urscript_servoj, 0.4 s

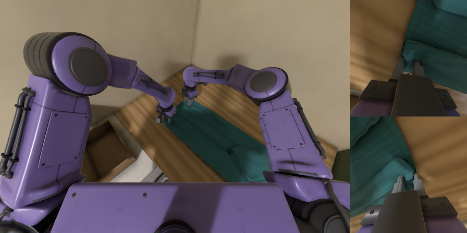R joints 105 5 42 62 -31 -71 -61, 604 -83 17, 0 0 -100, 87 49 0, 28. L joints 131 -12 24 98 -8 -40 19, 468 46 17, 0 0 -100, -51 -86 0, 28. Torso joints 706. Base. Head 0 58. Camera 118 1 608, 53 0 -85, 0 -100 0
servoj([1.8285, 0.0955, 0.7391, 1.0784, -0.5429, -1.2351, -1.0567]) # right
rq_move(179) # right
servoj([2.2880, -0.2148, 0.4111, 1.7057, -0.1359, -0.6932, 0.3327]) # left
rq_move(178) # left
set_torso([0.706])
set_base([0.000, 0.000, 0.0000])
set_head([0.0013, 1.0108])

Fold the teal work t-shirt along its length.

servoj([1.8343, 0.1099, 0.7321, 1.1092, -0.5480, -1.2225, -1.0562]) # right
rq_move(209) # right
servoj([2.2854, -0.2327, 0.4170, 1.7054, -0.1331, -0.6841, 0.3431]) # left
rq_move(207) # left
set_base([0.000, 0.000, -0.0002])
